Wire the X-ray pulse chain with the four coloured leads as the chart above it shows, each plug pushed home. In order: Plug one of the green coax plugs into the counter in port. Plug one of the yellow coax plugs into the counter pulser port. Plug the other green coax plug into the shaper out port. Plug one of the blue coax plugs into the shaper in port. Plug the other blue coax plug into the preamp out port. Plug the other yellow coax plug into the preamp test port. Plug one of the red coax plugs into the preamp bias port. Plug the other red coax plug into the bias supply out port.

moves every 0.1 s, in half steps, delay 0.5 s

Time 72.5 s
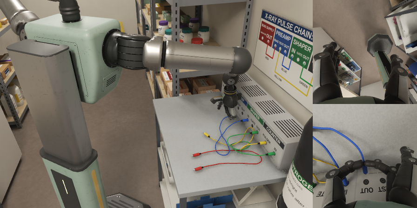C533 R587696518510599505483496598001t500488629i523588640m500506631r477587640e566590450 L383625581500600499589500454126t500576645i523426647m500426647r477426647e319530548

R508506499
R506504499
R506502499
R506498499
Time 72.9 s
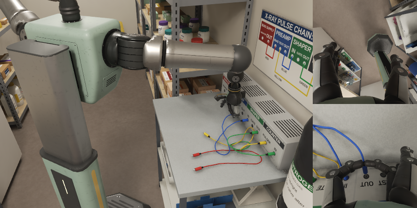C533 R592693518506600505484496599001t500488629i523588640m500506631r477588640e566588452 L383625581500600499589500454126t500576645i523426647m500426647r477426647e319530548

R506496502502500491500
R508496506503500484500t500503498i500498501m500495497
R509496505503500487500t500504498i500496502m500494497r500498501
R515494504t500505497i500494503m500493496r500497502
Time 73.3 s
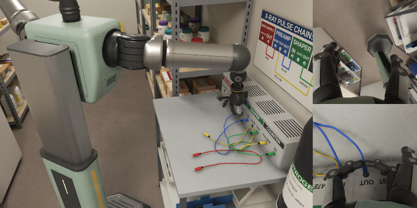C533 R594694518506600504484497599001t500488629i523589639m500506631r477588640e566588454 L383625581500600499589500454126t500576645i523426647m500426647r477426647e319530548

R516494503i500493504m500492496r500496502
R517492504t500506497i500494503m500491495r500495502
R519492502i500495503r500496502
R516494500r500495502
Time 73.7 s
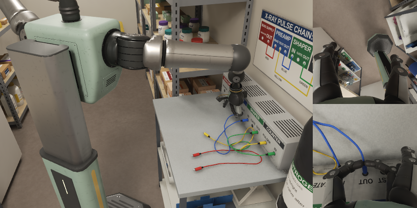C533 R595694519512599505483497599001t500488629i523587640m500506631r477588640e566588453 L382625581500600499589500454126t500576645i523426647m500426647r477426647e319530548

Rt500506496i500497501m500491494r500495502
R510498500
R504498501
R498498499
